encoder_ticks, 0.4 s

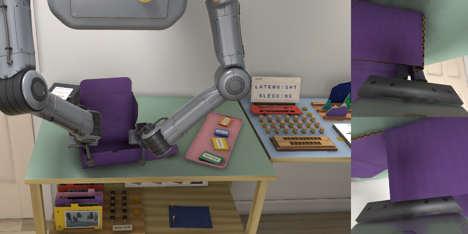R joints -14 20 -79 74 66 -10 35, 218 -103 52, 84 5 -53, -5 100 0, 2. L joints -40 0 -32 86 37 -2 3, 196 104 43, 70 9 -71, -8 100 4, 13. Torso joints 728. Base. Camera -1019 105 870, 83 -23 -50, -22 -97 8
1888,2272,1153,2892,2802,1931,2444,2,1594,2046,1680,3028,2473,2023,2086,13,728,0,0,2048

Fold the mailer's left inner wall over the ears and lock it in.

1890,2271,1154,2890,2791,1924,2445,5,1611,2013,1673,2988,2543,2041,2014,22,728,0,0,2048
